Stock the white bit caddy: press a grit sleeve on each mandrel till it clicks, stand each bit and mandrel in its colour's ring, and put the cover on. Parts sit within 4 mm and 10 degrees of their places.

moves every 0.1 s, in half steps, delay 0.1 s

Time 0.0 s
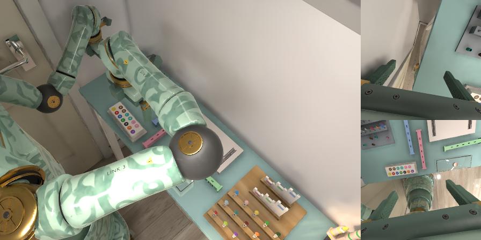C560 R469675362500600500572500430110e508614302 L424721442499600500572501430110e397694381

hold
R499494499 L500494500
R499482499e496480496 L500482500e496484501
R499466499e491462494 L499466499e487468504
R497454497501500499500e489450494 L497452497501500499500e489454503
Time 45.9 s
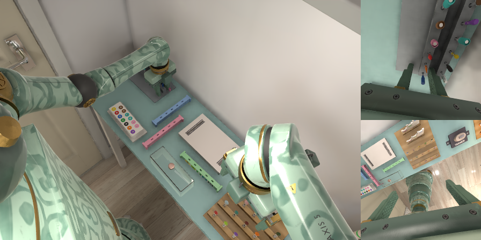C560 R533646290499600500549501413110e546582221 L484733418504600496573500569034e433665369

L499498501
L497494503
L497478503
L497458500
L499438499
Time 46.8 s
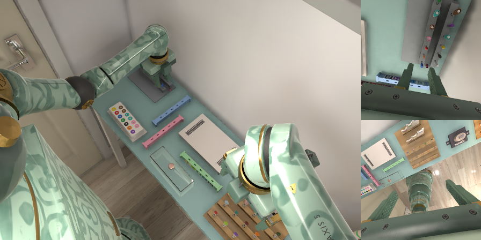C560 R533646290499600500549501413110e546582221 L485719418504600500572497569034e431666367

L525502497528498503500
L524504499527498501500
L520504500521498501500
L511502500513498501500
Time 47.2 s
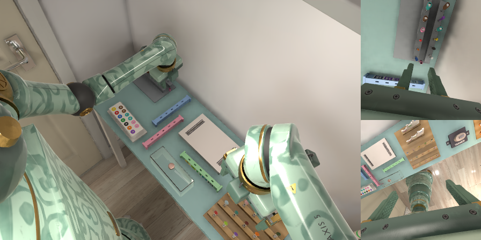C560 R533646290499600500549501413110e546582221 L491719418502598520572484568034e431669364

hold
hold
hold
hold
L497516500500500500496
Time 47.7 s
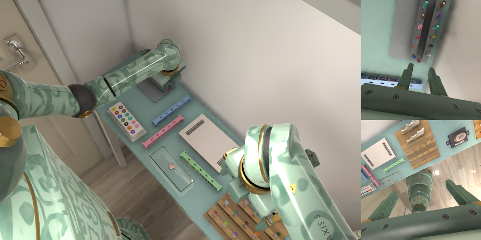C560 R533646290499600500549501413110e546582221 L492719418501597526571481568034e432669363

L497532500
L497542503500502500496
L500546503
L500540503500500500496
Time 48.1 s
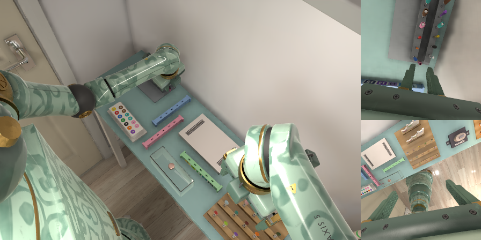C560 R533646290499600500549501413110e546582221 L492725418502597525571481567026e432669363

L500530506
L501516504501500499496
hold
L500498500500500500496
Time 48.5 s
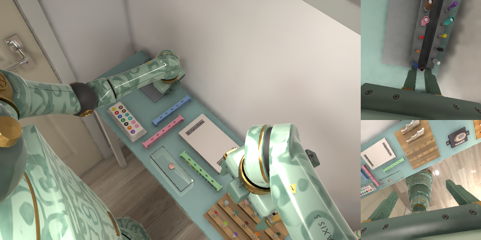C560 R533646290499600500549501413110e546582221 L492732419501597526571481567018e433668364

hold
hold
L499500499500500497496
hold
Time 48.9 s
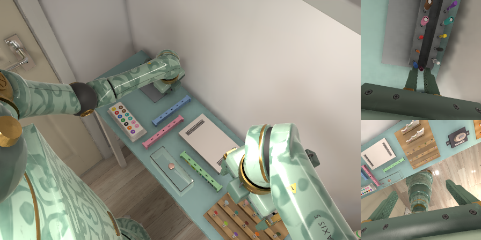C560 R533646290499600500549501413110e546582221 L492732420501597526571481567014e433668364

L500498500500500500497
hold
L500500500500500500497
hold
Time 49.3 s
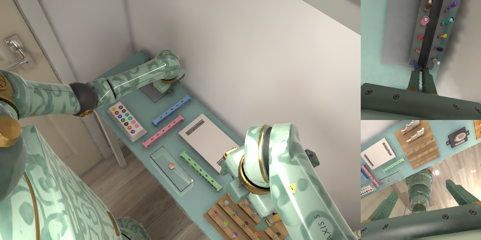C560 R533646290499600500549501413110e546582221 L492732420502597525571481567007e433668364

L499496499
L499484496
L499470493
L500452497
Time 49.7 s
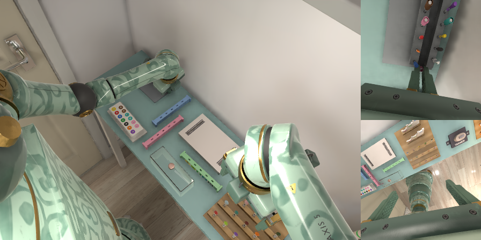C560 R533646290499600500549501413110e546582221 L492731419502597525571481567007e432669363

L499442504499502501500
L499450507500516503500
L499466504501530504500e486494517
L494484503500536506500
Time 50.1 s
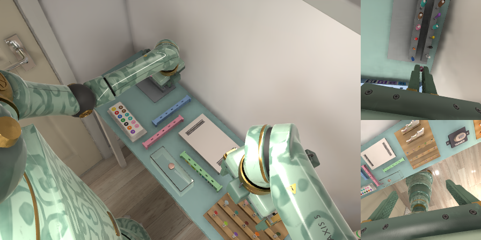C560 R533646290499600500549501413110e546582221 L492720420503597525575481564007e431669363

L494496503500538506500
L494500503500538506500
L494498506500538506500
L494498506499538504500
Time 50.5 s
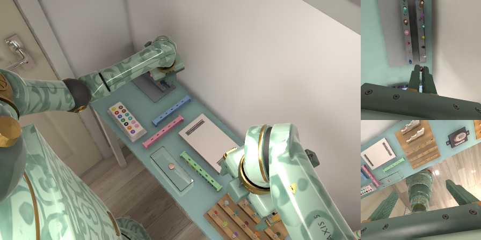C560 R533646290499600500549501413110e546582221 L491718420505597525589484544007e427667367

L496500507500538503500
L499500507500536503500
L497500508500536506500
L499498510500538506500
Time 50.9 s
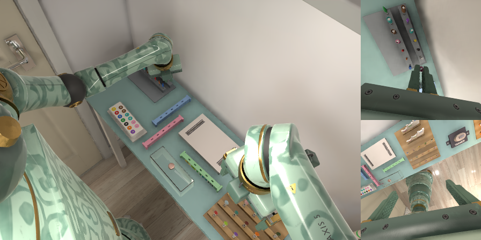C560 R533646290499600500549501413110e546582221 L490718422509597522598488514007e424666370

L500498511501538504500
L500500508501538504500
L497500506500538506500
L496498507500538506500
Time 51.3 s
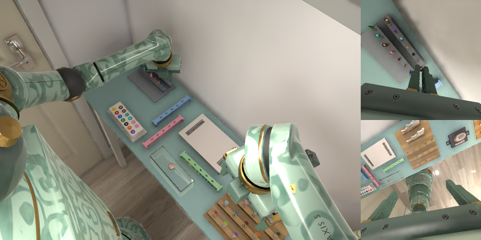C560 R533646290499600500549501413110e546582221 L490718424511597520599492485007e423663373

L496498507500536503500
L496498507500536503500
L494498506500538506500
L496498504500538506500
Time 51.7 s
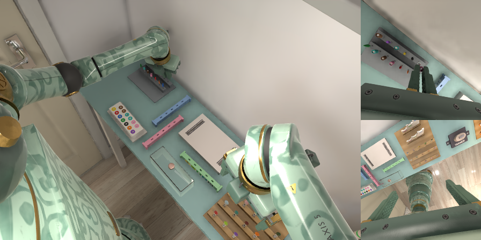C560 R533646290499600500549501413110e546582221 L489718425513598517592495462007e422661376

L496498504500538506500
L496496504501538504500
L499496501500534503500
L499498501500520503500
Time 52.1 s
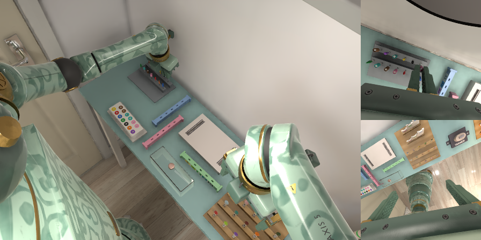C560 R533646290499600500549501413110e546582221 L488718427513598513575499434007e422659378

hold
L500500500500502500500
hold
hold
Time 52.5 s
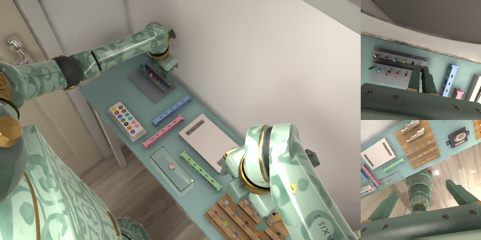C560 R533646290499600500549501413110e546582221 L488718427513598512568500427007e422659379

L499504499503498497500
L499510496504498496500
L499512499504500496500
L499510499
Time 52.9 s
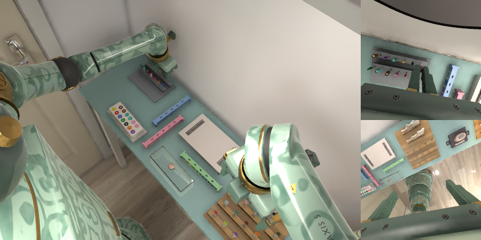C560 R533646290499600500549501413110e546582221 L488719426514598513569500427007e421659378

L499510499
L500508500
L500504500
hold
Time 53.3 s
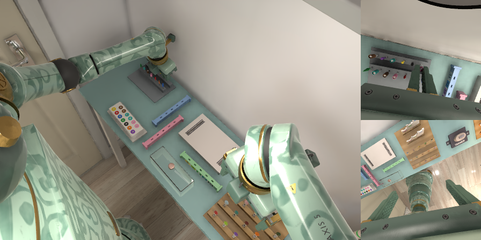C560 R533646290499600500549501413110e546582221 L488721426515598514569500427007e421660378

hold
hold
L500504500
L500508500
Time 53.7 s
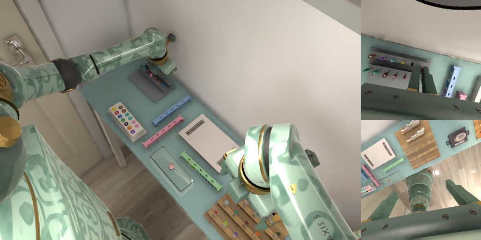C560 R533646290499600500549501413110e546582221 L488721426515598514569500427007e421660377

L499512499
L497514497
L497514497
hold
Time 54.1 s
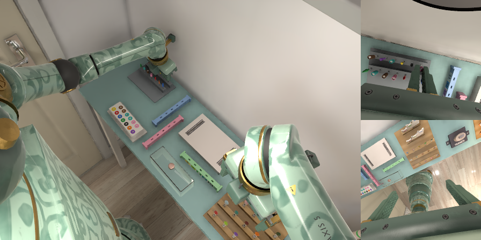C560 R533646290499600500549501413110e546582221 L489721426516598515569500427007e421660377

hold
L497504497
L499494499
L500488503
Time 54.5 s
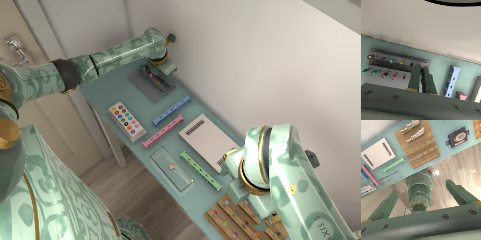C560 R533646290499600500549501413110e546582221 L489721426516598515569500427007e421660377

L503484503
L500488500
hold
hold
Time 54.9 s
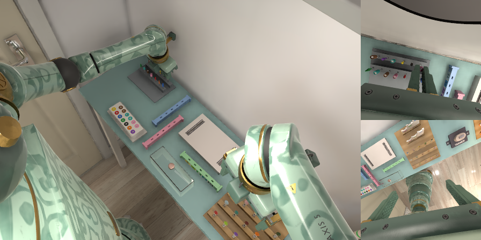C560 R533646290499600500549501413110e546582221 L489719427515598514569500427007e421660378

L500500500
hold
L500504500499500501500
L500510500497500503500
L500512500
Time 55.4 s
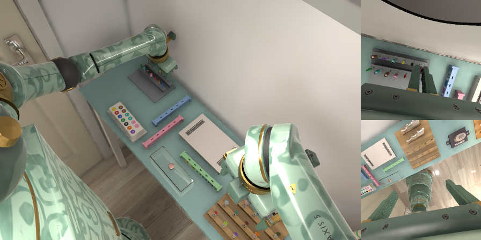C560 R533646290499600500549501413110e546582221 L489719427515598514569500427007e421659378

L500510500
L501510499
L501510499
L499510499
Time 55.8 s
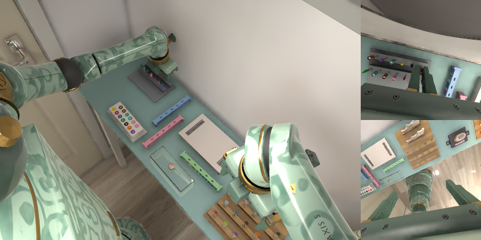C560 R533646290499600500549501413110e546582221 L489722427514598513569500427007e423660378

L499508499
L499506499
hold
hold
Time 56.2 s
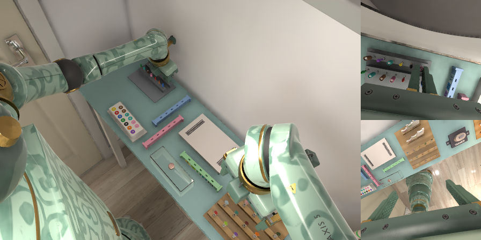C560 R533646290499600500549501413110e546582221 L489724427514598513569500427007e423660377

hold
L500498500500500500504
hold
hold
